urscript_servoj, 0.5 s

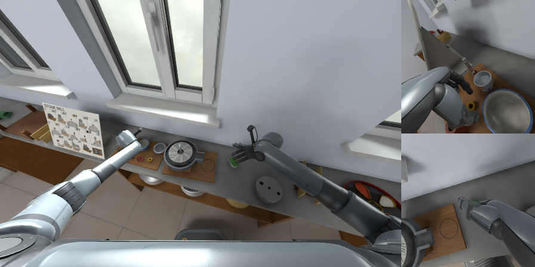R joints 7 54 -33 119 56 -65 108, 476 -156 180, -10 81 -57, 48 -47 -75, 9, tips 71 87 86, 30 110 119, 6 116 126, -18 109 121. L joints 25 41 -43 61 12 -56 103, 622 449 59, 12 -7 -99, -44 -90 1, 21, tips 17 -20 124, 26 -72 125, 6 -44 75, -13 -40 67. Torso joints 771. Base. Head 0 50. Camera 127 0 782, 64 0 -77, 0 -100 0
servoj([0.1306, 0.9496, -0.5748, 2.0715, 0.9766, -1.1354, 1.8822]) # right
rq_move(231) # right
set_thumb([0.071, 0.087, 0.086]) # right
set_index([0.030, 0.110, 0.119]) # right
set_middle([0.006, 0.116, 0.126]) # right
set_ring([-0.018, 0.109, 0.121]) # right
servoj([0.4406, 0.7188, -0.7534, 1.0566, 0.2175, -0.9846, 1.7996]) # left
rq_move(198) # left
set_thumb([0.017, -0.020, 0.124]) # left
set_index([0.026, -0.072, 0.125]) # left
set_middle([0.006, -0.044, 0.075]) # left
set_ring([-0.013, -0.040, 0.067]) # left
set_torso([0.771])
set_base([0.000, 0.000, 0.0000])
set_head([0.0022, 0.8727])

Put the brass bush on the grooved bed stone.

set_index([0.029, 0.110, 0.119]) # right
set_ring([-0.019, 0.109, 0.121]) # right
servoj([0.4584, 0.6706, -0.7617, 0.9549, 0.1878, -1.0039, 1.8611]) # left
set_index([0.026, -0.073, 0.125]) # left
set_base([0.000, 0.000, -0.0003])
set_head([0.0048, 0.8719])
